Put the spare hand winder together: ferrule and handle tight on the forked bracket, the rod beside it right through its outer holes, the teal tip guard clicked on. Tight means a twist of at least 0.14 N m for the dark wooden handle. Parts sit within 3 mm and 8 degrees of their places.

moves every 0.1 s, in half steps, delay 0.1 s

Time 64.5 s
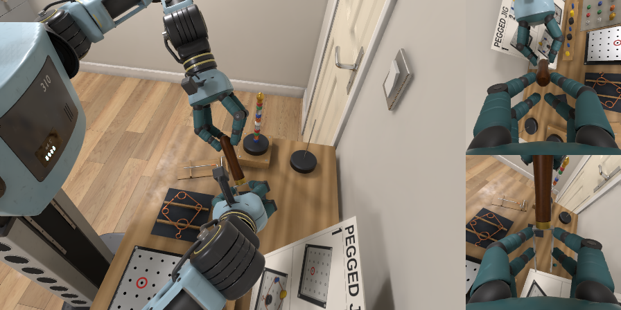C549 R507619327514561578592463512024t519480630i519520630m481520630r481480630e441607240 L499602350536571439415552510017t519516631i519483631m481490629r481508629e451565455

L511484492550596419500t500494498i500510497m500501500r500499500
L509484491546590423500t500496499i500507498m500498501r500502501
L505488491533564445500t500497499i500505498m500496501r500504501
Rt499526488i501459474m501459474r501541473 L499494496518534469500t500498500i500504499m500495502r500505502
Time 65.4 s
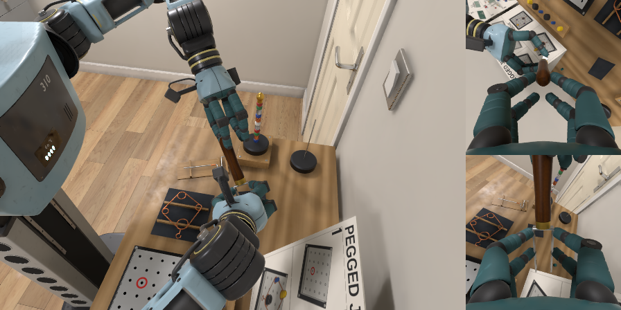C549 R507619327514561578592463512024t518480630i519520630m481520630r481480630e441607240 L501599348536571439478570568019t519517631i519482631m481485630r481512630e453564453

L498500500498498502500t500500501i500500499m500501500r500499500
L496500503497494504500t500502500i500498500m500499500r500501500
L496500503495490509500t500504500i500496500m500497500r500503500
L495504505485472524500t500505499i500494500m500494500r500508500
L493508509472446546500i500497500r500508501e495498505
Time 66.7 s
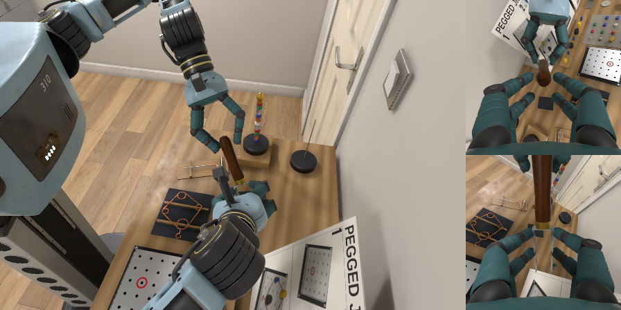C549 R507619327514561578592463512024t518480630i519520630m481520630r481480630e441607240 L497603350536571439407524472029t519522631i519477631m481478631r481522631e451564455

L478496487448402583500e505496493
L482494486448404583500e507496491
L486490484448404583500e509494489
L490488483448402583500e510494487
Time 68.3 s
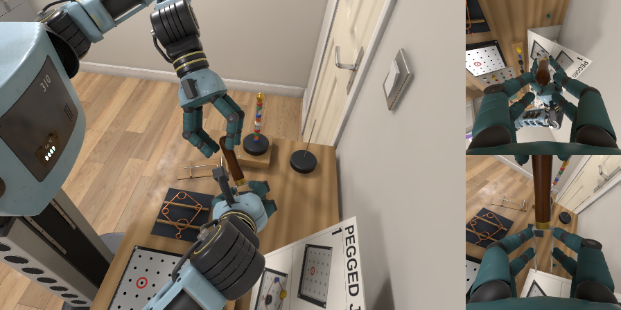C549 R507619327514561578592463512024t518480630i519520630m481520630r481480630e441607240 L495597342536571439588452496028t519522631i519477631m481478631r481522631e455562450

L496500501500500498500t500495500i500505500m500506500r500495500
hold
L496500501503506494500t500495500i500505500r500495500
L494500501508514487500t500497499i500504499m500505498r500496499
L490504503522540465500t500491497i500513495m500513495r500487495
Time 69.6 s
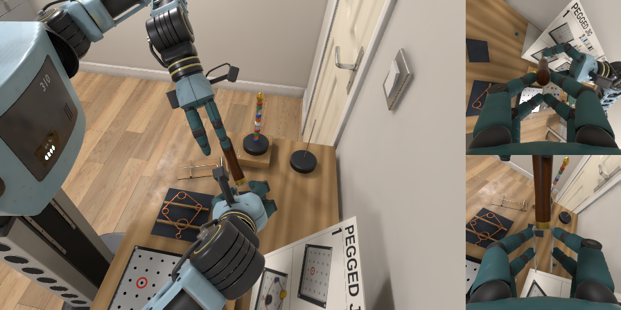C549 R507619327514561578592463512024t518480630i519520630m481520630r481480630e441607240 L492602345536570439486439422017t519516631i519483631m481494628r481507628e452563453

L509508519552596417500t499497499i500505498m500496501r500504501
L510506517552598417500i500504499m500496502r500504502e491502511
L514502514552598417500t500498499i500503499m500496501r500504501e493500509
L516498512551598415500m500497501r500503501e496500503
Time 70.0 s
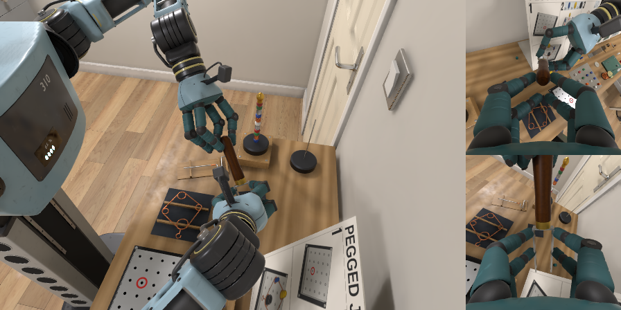C549 R507619327514561578592463512024t518480630i519520630m481520630r481480630e441607240 L494603348536571439424484437018t518516631i519482631m481490629r481511629e451564455

L517496510551598415500i500504499e500502500
L519494508552596417500t500495499i500508498m500503499r500497499e502500498
L519492504552596417500t500493498i500511496m500507497r500493497e505502495
L516488500552596417500t500492498i500512496m500507497r500493497e507500493
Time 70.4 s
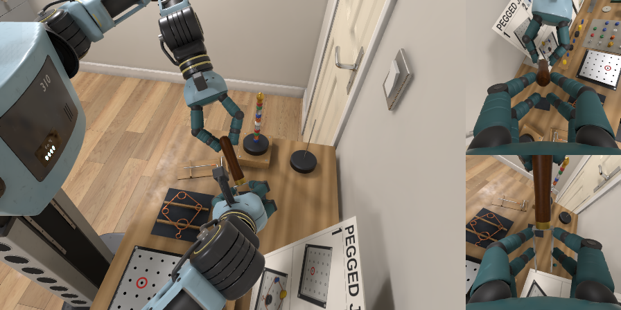C549 R507619327514561578592463512024t518480630i519520630m481520630r481480630e441607240 L498603350536570439408539490018t519516631i519483631m481490629r481511629e451564455

L516486496552598417500t500494498i500510497m500503499r500497499e509498491
L513484492552598417500t500495499i500507498m500499501r500501501e509494489
L509484491548592421500t500497499i500506498m500497501r500503501
L503488492535566443500i500504499m500496502r500504502
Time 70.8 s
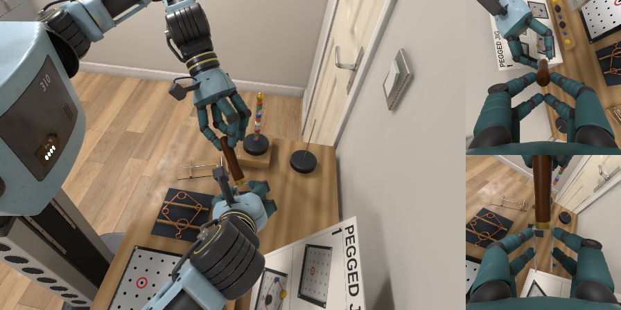C549 R507619327514561578592463512024t518480630i519520630m481520630r481480630e441607240 L500601349536571439441568544017t519516631i519483631m481493628r481508628e452564454

Lt499498499i500503499m500495501r500505501
Lm500496501r500504501
Lt500499500i500502499m500497501r500503501
Lt500496499i500506498m500501500r500499500
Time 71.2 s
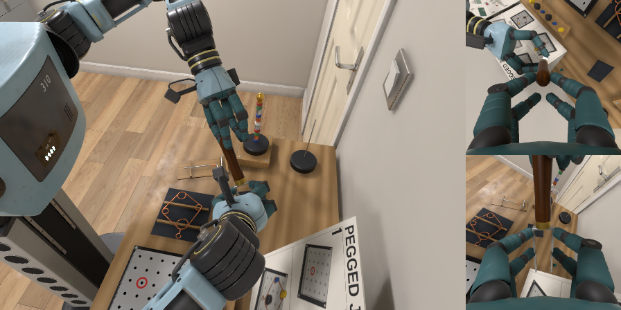C549 R507619327514561578592463512024t518480630i519520630m481520630r481480630e441607240 L501599348536571439475570566018t518517631i519482631m481488630r481513630e453563453

L498498500500500498500t500493498i500511497m500507498r500493498
Li500511496
Li500510497m500505498r500495498
Lt500495498i500507498m500499500r500501500
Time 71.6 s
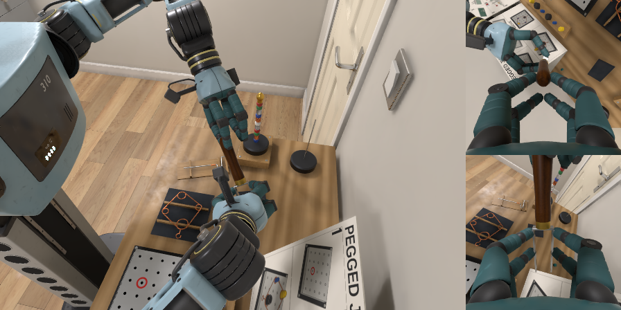C549 R507619327514561578592463512024t518480630i519520630m481520630r481480630e441607240 L501599348537570439475571566017t519516631i519483631m481493628r481508629e453563453

L498500502500500502500t500497499i500503499m500499500r500501500
L498500502498498502500t500500501i500501500
L498500502497494506500t500502500i500498500m500498500r500502500
L496500503495490509500t500504500i500496500m500496501r500504501
L495504505485472524500t500506499i500494499m500490501r500509501
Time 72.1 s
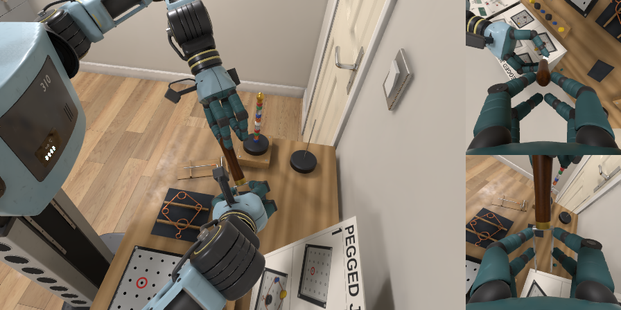C549 R507619327514561578592463512024t518480630i519520630m481520630r481480630e441607240 L501599348536570439472571565021t519518631i519482631m481491628r481510629e453563453

L491508507470442548500i500496500m500489502r500510502
L487514510455416571500t500502500i500499500m500491502r500508502
L483514508448402583500m500494501r500506501
L479514507445398588500t500499500e493500507
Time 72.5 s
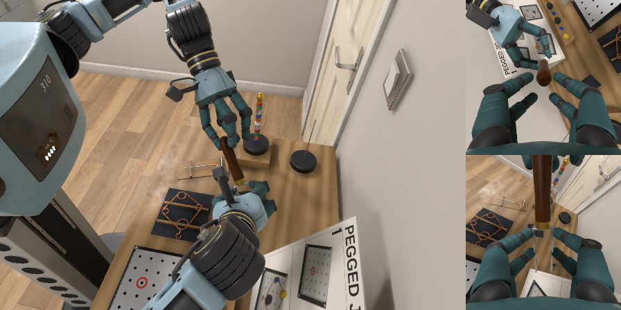C549 R507619327514561578592463512024t518480630i519520630m481520630r481480630e441607240 L500601349537570439442568544030t519523631i519477631m481482630r481518630e452564454

L476510503445398588500
L475508497445398588500
L475504493445398588500
L476502489445398590500
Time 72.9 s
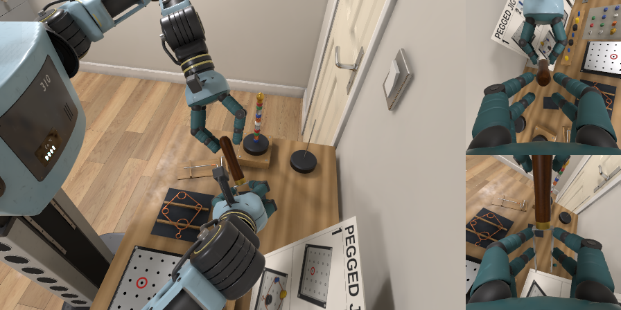C549 R507619327514561578592463512024t518480630i519520630m481520630r481480630e441607240 L497603350537570439407524472028t519522631i519478631m481479631r481522631e451564455

L478498487445396590500e505496493
L482494484445396590500e507492489
L484490484445396588500e506488487
L487488481445396588500
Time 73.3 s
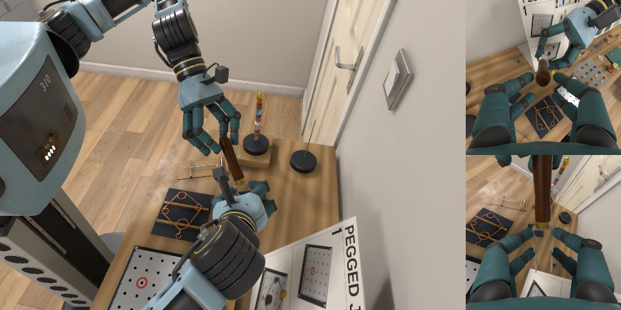C549 R507619327514561578592463512024t518480630i519520630m481520630r481480630e441607240 L494603348536570439436472429028t519522631i519478631m481479631r481522631e451564454

L492486483445398588500
L498484482445398588500
L502482486445398590500
L506482487445396590500e510492485
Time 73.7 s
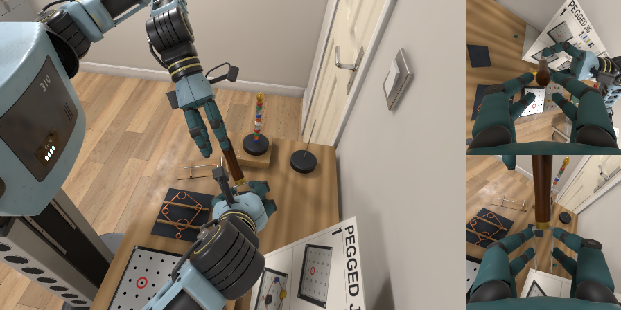C549 R507619327514561578592463512024t518480630i519520630m481520630r481480630e441607240 L492601345536570439508432427028t519522631i519478631m481479631r481522631e453563452

L511482491445396590500
L509486493455414572500
L506492497472446544500
hold
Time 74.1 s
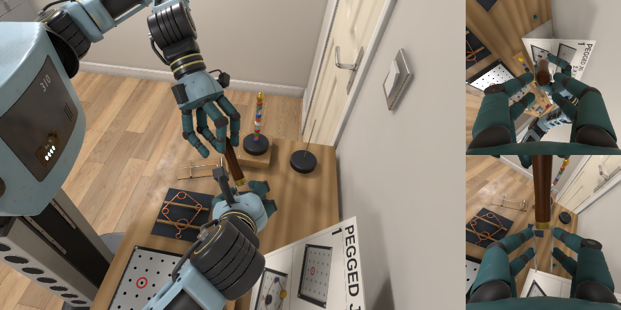C549 R507619327514561578592463512024t518480630i519520630m481520630r481480630e441607240 L494598343536570439574439473028t519522631i519478631m481479631r481522631e454562450

hold
hold
hold
L496498501t500495500i500505500m500505500r500495500
L496498503500502500500t500490500m500509500r500491500
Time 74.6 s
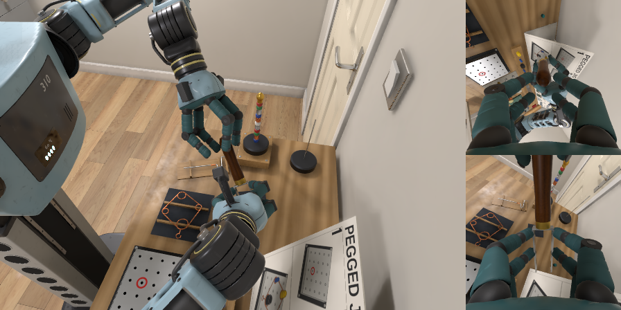C549 R507619327514561578592463512024t518480630i519520630m481520630r481480630e441607240 L495598342537570439581444485028t519522631i519478631m481479631r481522631e454562450

L496498503501506496500t500496500m500504500r500496500
L494500503508516487500t500501500i500505500m500504500r500496500
L490504503522542465500t500495498i500508498m500506498r500493498
L487510506537570441500t500482492i500524489m500523489r500477489
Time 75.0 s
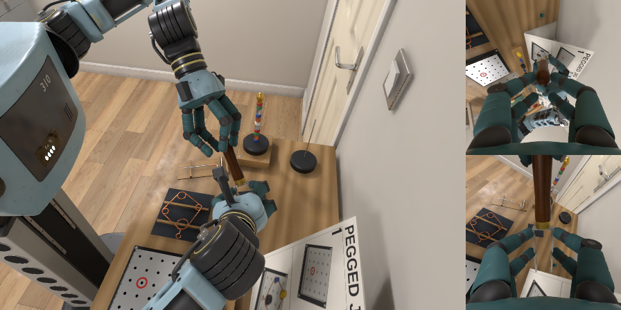C549 R507619327514561578592463512024t518480630i519520630m481520630r481480630e441607240 L494598343536570439579442481020t519518631i519482631m481485631r481516631e454562450

L485514510546588423500t500472486i500536478m500534478r500465478e493502509
L488514514552596417500t500471483i500540472m500532476r500468476
L490514517551598415500t500472484i500540472m500529478r500471478
L494514519553600414500m500528479
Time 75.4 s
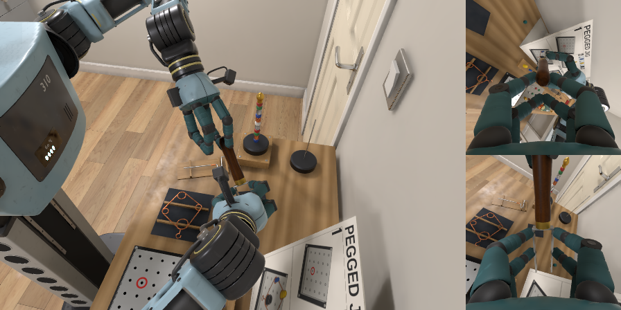C549 R507619327514561578592463512024t518480630i519520630m481520630r481480630e441607240 L493600344536570439535429439015t519515630i519484631m481495627r481505627e453562452

L500512518553600412500
L505510520553600412500e490504513
L509508519551600413500e489504511
L510506517551600415500e491502509
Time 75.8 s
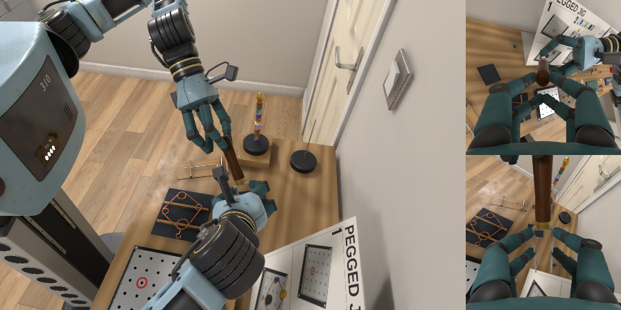C549 R507619327514561578592463512024t518480630i519520630m481520630r481480630e441607240 L493602347536570439460452421014t519514630i519484631m481495627r481505627e452564454

L514502516551600415500
L516498514553600414500
L517494510553600412500
L519492506551600415500
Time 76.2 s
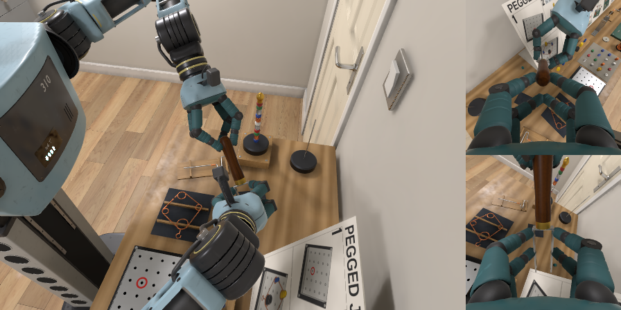C549 R507619327514561578592463512024t518480630i519520630m481520630r481480630e441607240 L495603349536570439411506455014t519514630i519484631m481495627r481505627e451564455

L517490504548594419500
L514490500543584428500e505496493
L510490499536570439500
L508490497530558450500
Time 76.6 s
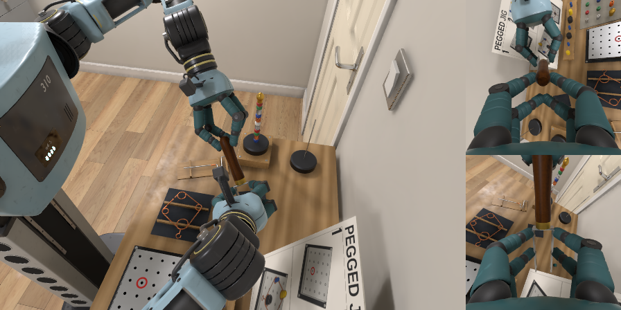C549 R507619327514561578592463512024t518480630i519520630m481520630r481480630e441607240 L499602350536570439417554513014t519514630i519484631m481495627r481505627e451565455

L504492499520538467500
R498498500500500500500 L500496500
hold
L496498501502502498500
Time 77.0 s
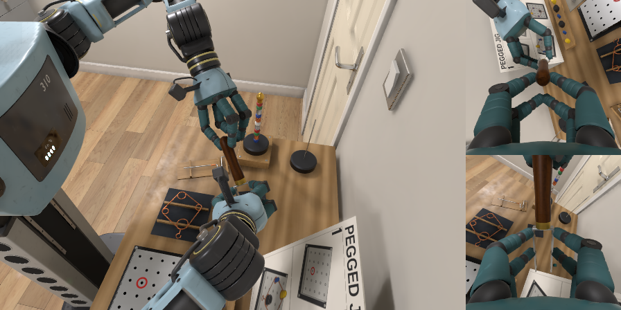C549 R507619327514561578592463512024t518480630i519520630m481520630r481480630e441607240 L500601349536570439438567540014t520514630i519484631m481495627r481505627e452564454

hold
Lt499473486i501541471
Lt499485494i500523489m500516491r500484491
Lt500500499i500499500m500501500r500501500
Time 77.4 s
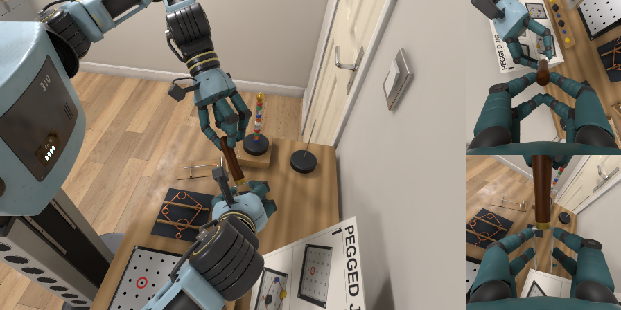C549 R507618327514561578592463512024t518479630i519520630m481520630r481480630e440607240 L500601349536570439439567541015t520515630i519484631m481495627r481505627e452564454

Lt500502500i500498500m500498500r500502500
Lt500504500i500496500m500496500r500504500
Lt500509500i500492499m500487501r500512501
Lt499511501i500491500m500485503r500514503
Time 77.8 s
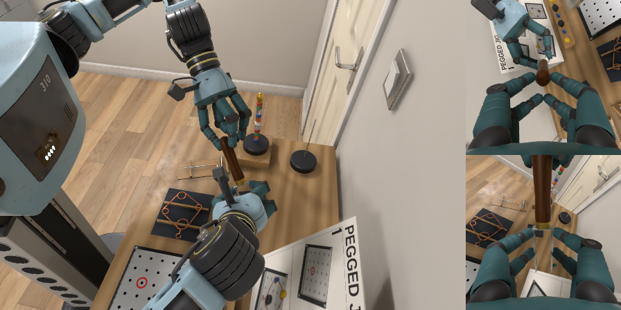C549 R507619327514561578592463512024t518480630i519520630m481520630r481480630e441607240 L500601349536570439439567541025t520520630i519479631m481490627r481510628e452564454

Lt499506501i500495500m500486503r500514503
Lm500491502r500509502
L495494505m500494501r500506501
L491486511
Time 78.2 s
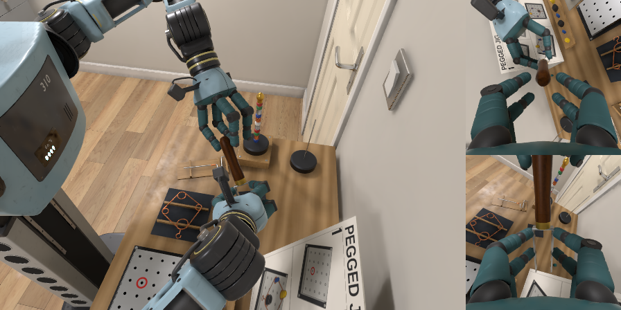C549 R507619327514561578592463512024t518480630i519520630m481520630r481480630e441607240 L500601349536570439439567541036t519526631i519474631m481477630r481523630e452564454

L483472524m500498501
L475458538
L471452542
L475456538
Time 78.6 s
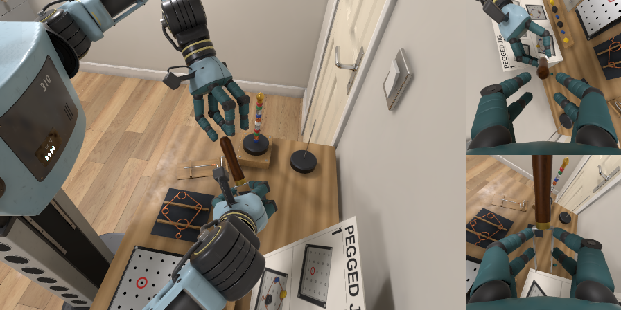C549 R507619327514561578592463512024t518480630i519520630m481520630r481480630e441607240 L498596353536570439439568541036t519526631i519474631m481474631r481525631e449564457

L483470526
R498500500 L490484513
hold
hold
